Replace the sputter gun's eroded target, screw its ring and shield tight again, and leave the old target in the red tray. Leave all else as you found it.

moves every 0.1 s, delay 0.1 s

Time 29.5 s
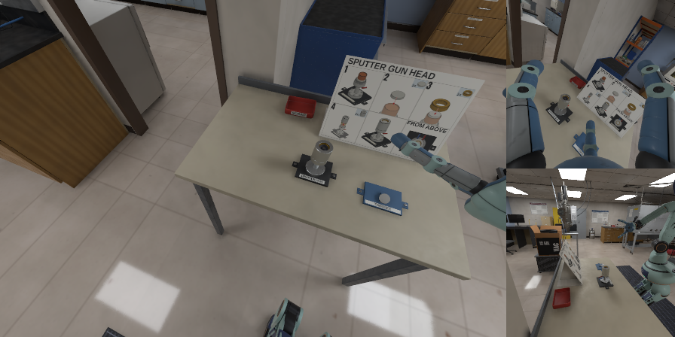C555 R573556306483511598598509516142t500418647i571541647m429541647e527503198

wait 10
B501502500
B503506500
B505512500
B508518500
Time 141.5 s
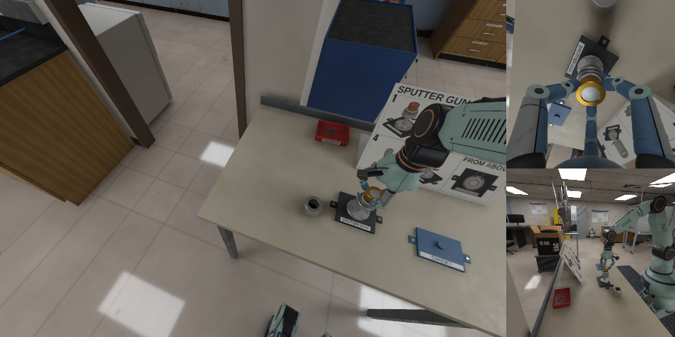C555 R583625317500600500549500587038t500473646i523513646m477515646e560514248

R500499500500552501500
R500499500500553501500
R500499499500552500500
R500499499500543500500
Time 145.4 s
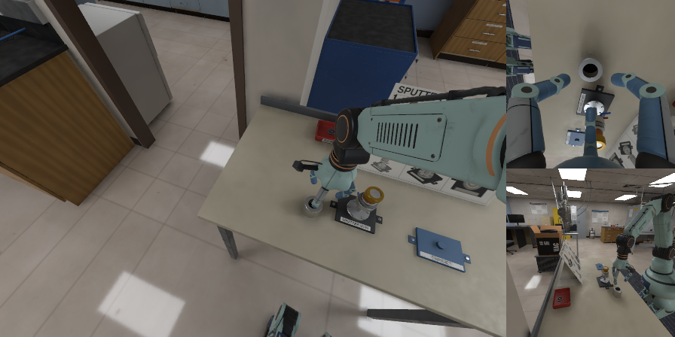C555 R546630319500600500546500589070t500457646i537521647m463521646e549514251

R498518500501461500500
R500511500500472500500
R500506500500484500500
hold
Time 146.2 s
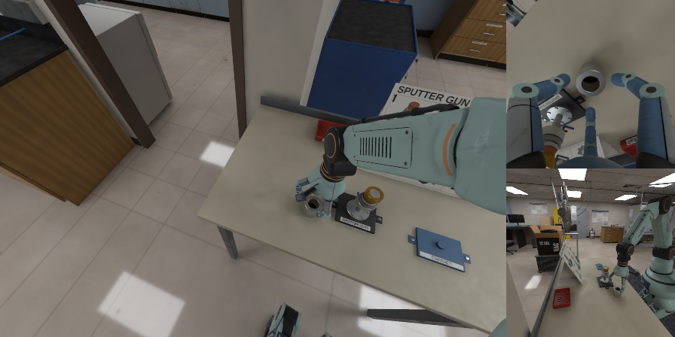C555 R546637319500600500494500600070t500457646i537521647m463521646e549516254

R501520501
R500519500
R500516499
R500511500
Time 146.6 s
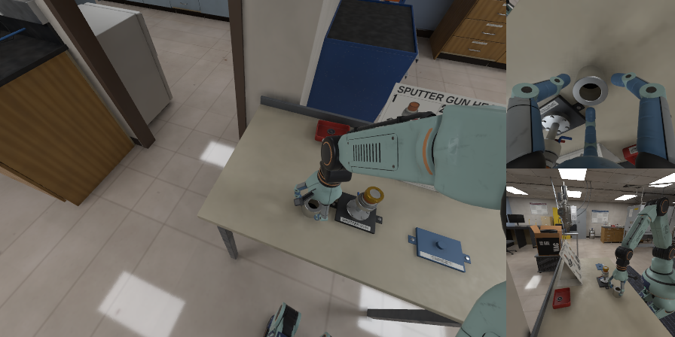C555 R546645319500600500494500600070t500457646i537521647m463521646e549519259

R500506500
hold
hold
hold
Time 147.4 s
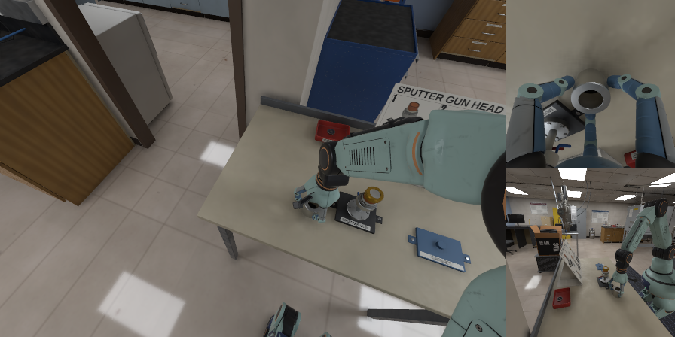C555 R546648319500600500494500600055t500464646i531518646m469518646e549520261

Rt500500501
Rt500514496i481489493m519489493
Rt500528488i465480480m535480480
Rt500534483i459477472m541477472
R500499500t500532484i461478474m539478474
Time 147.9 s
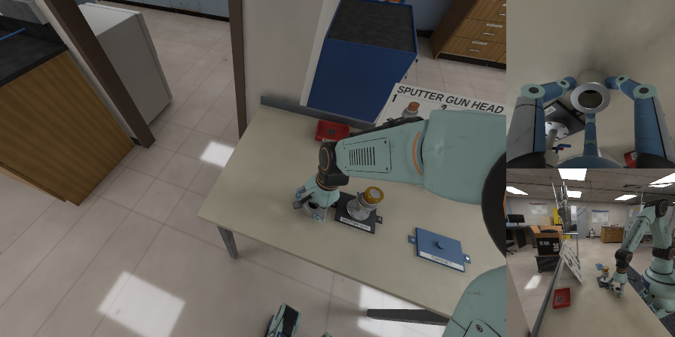C555 R546648319500600500494500600049t500467646i528516646m472516646e549520261

R500497500t500530486i462478476m538479476
R500493500
R500489500t500529487
R500486500500494500500
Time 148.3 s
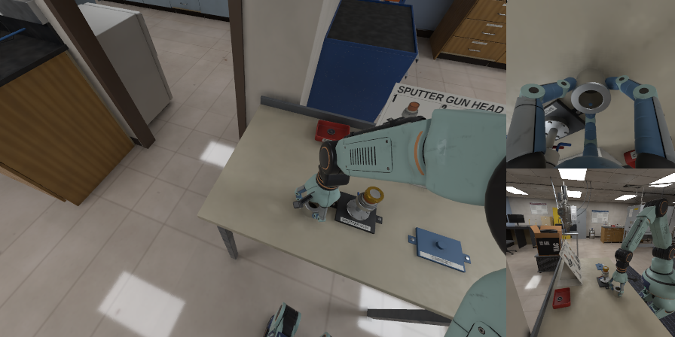C555 R546647319500600500494500600048t500468645i528517646m472516646e549520260

R500482500500484500500
R502473500500473500500
R504461500500462500500
R509452499500456500500i463478476m537480477
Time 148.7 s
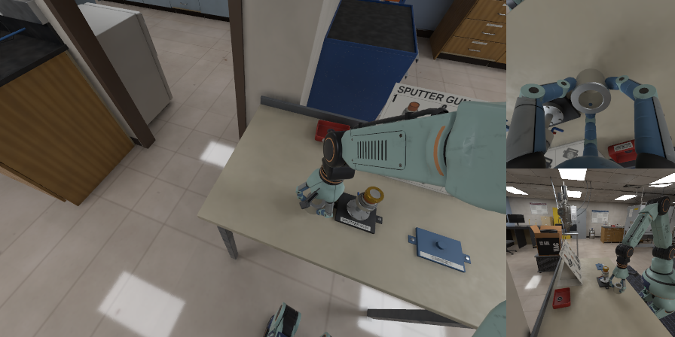C555 R546639319500600500471500596048t500468645i528516646m472516646e549516255

R516448499500454500500
R526450499500453500500
R536456498499454500500
R545467498499454499500
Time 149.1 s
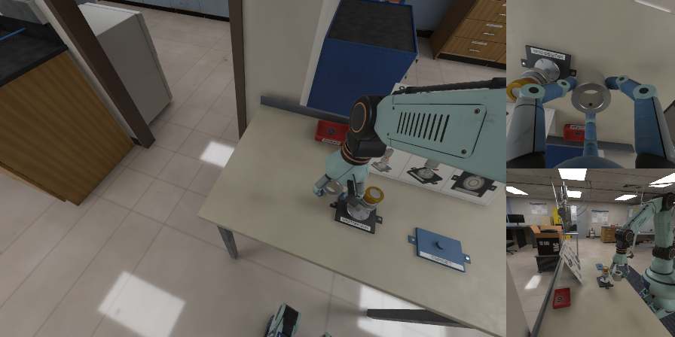C555 R553617319500600501417499556048t500468645i528516646m472516646e551510243

R551480498500453499500
R548492498500454499500
R542501498500454499500
R531507499500458499500
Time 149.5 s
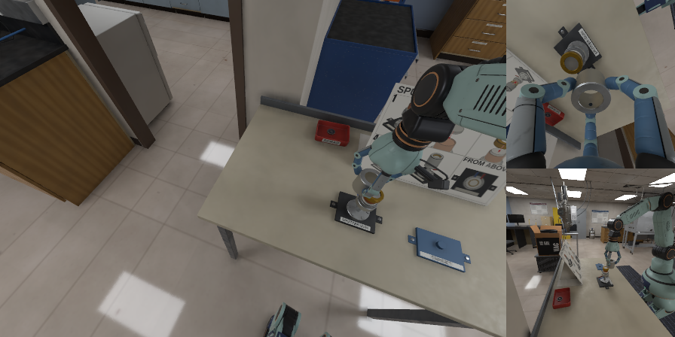C555 R573607317499600500401499489048t500468645i528516646m472516646e555509240

R518510500500467499500
R507509500500479499500
hold
R500500499500498500500
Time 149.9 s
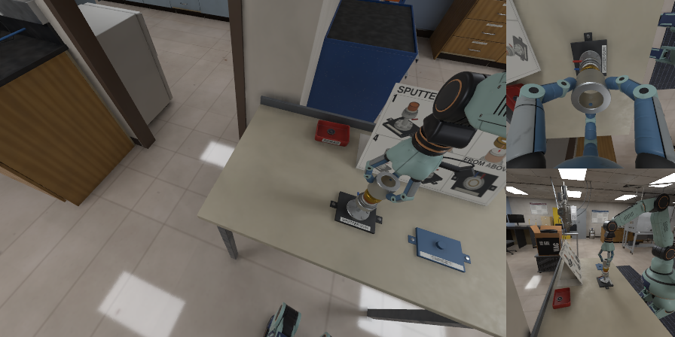C555 R583611317500600500419500441048t500468645i528516646m472516646e558511242

hold
hold
R501507501
R501514502
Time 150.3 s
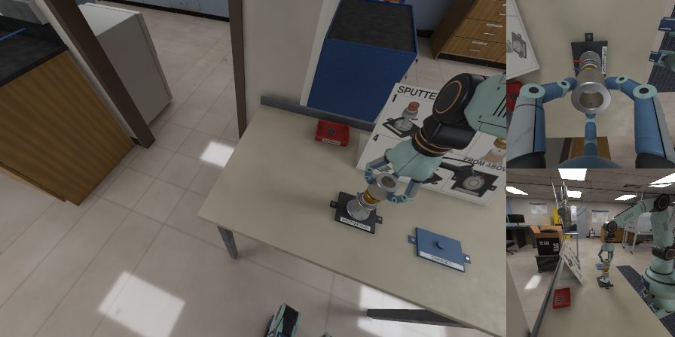C555 R583611317500600500419500441048t500468645i528516646m472516646e558511242

R500519501
R500520500
R500519500
R500518500
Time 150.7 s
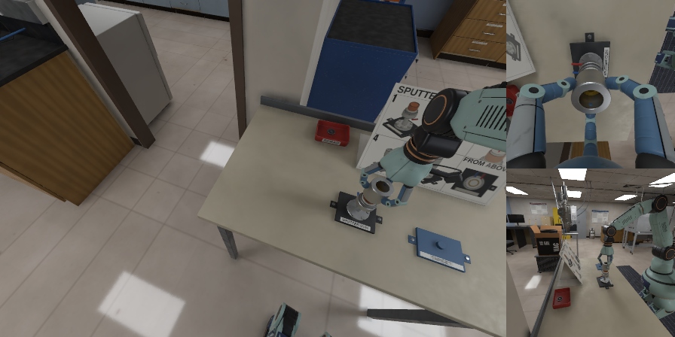C555 R583620317500600499419499441048t500468645i528516646m472516646e560513247

R500515500m538481477
R500511500
R500506500
hold
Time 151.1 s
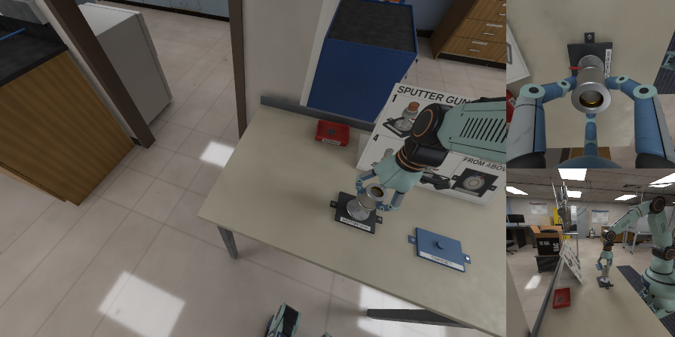C555 R583626317500600499419499441048t500468645i528516646m473517646e560514249

hold
R500501500501509500500
R500501500501520500500
R500501500500536500500t500528488i461480476m537478477
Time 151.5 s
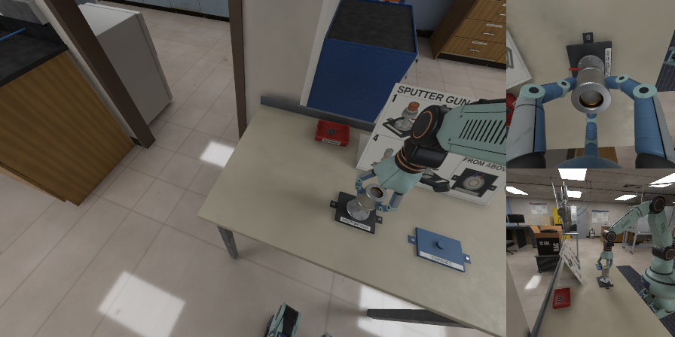C555 R583626317500600500414500449048t500468645i529515646m473518645e560514249

R500502500500551500500
R500502500500558500500
R500501500500559500500
R501501500500559500500i461482476m536478478
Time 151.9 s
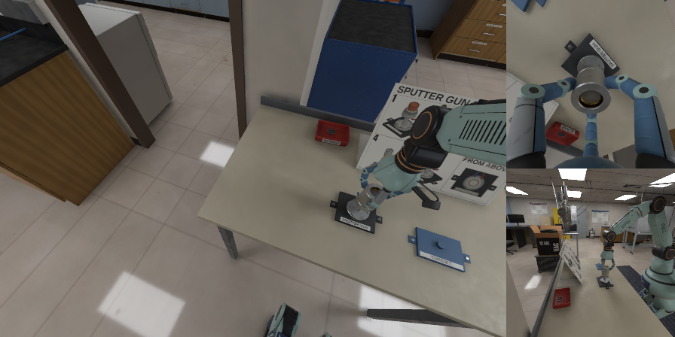C555 R583626317500600500402500521048t500468645i529515646m473518645e560514249

R501502500500560500500
R500502500500559500500
R500501500500559501500
R500501500500558501500
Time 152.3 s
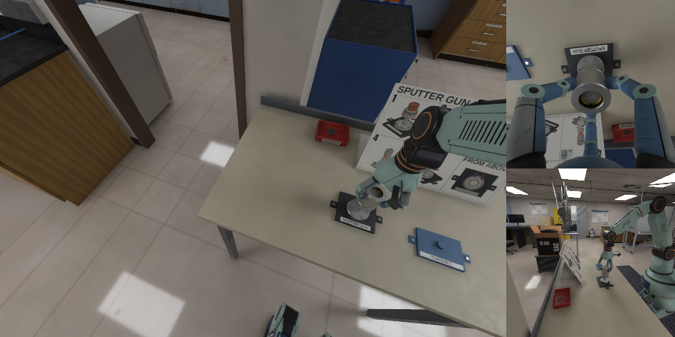C555 R583626317500600500456500590048t500468645i528516645m473517646e560514249

R500502500500559500500t500528487i461481475m537478476
R500502500500559500500
R500501499500558500500
R500501499500559501500t500529487i460481475m538477476
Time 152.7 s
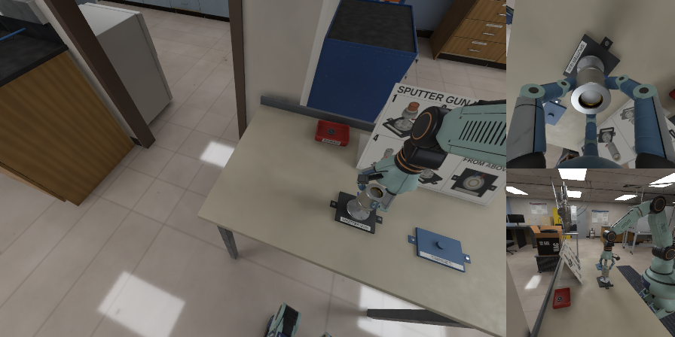C555 R583626317500600500551499586048t500468645i528516645m473517645e560514248

R500502500500560501500
R500501500499559500500
R500501500499558500500
R500502499500559501500
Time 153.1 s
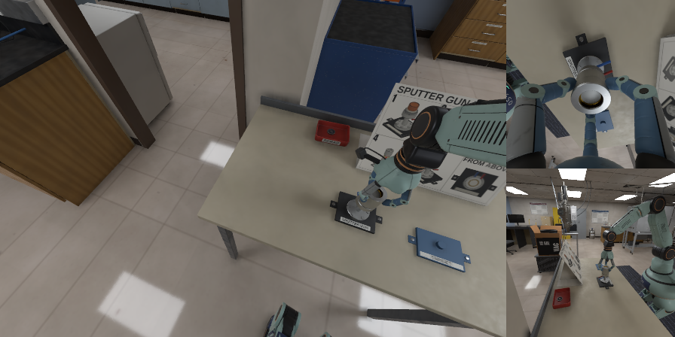C555 R583626317500600500597500526048t500468645i527517645m472516645e560514249

R500501499501559500500
R500501500500558500500m538480476
R499501500500559501500
R500501500500558501500
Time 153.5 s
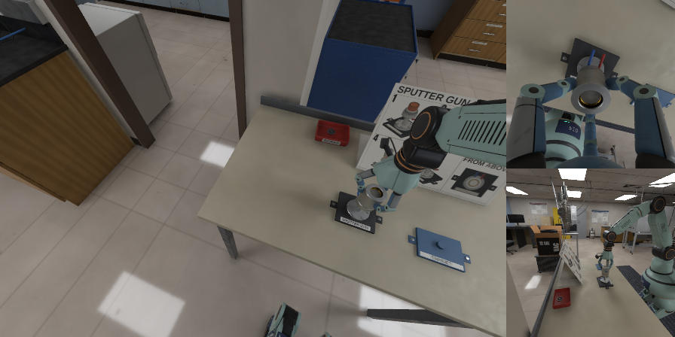C555 R583626317500600500580500441048t500468645i527517645m472516645e560514249

R500501500500554500500
R499501500500535500500
hold
hold
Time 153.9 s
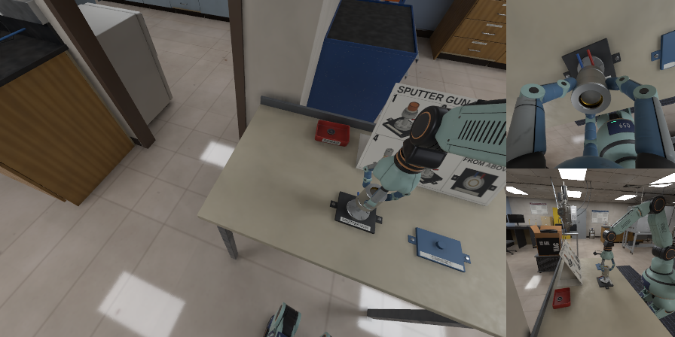C555 R583626317500600500529500404048t500468645i527517645m472516645e560514249

hold
R500499500500500500500
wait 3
R500501500500499500500t500518494i475486488m526487489
R500502499500497500500t500503499i495497499m505498499
R500502499500491500500t500498500i501501500m499501500
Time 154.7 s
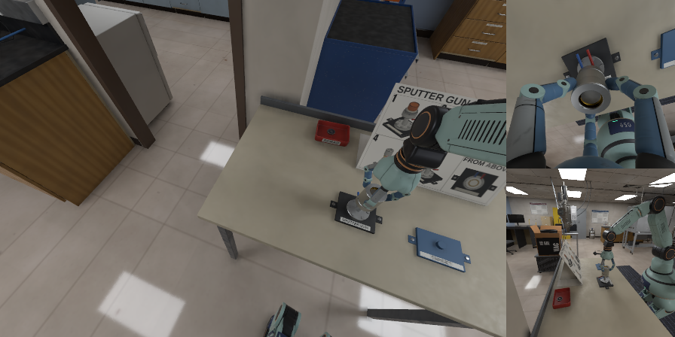C555 R583626317500600500530500404049t500468645i527517646m471516646e560514249

R500502500500483500500t500497500i503502500m497502500
R500502500500466500500t500496500i503502500m497502500
R500501500500450500500
R500500500500443500500t500499500i503501500m498502500
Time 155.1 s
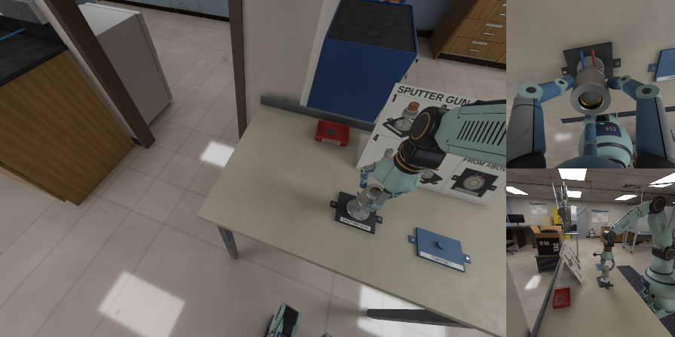C555 R583627317500600500556500417056t500464645i530519646m468518646e560514249

R500499500500441500500t500499500m498502500
R500499500500441500500t500498501i503501501
R500500500500442500500
R500500500500442500500t500498501m499501501
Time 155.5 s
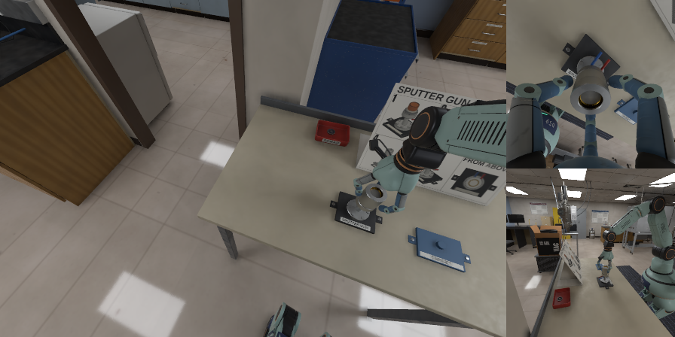C555 R583626317500600500600500502062t500461646i534520646m466520646e560514249

R500500500500441500500
R500500500500441500500
R500500500500442500500
R500500500500441500500
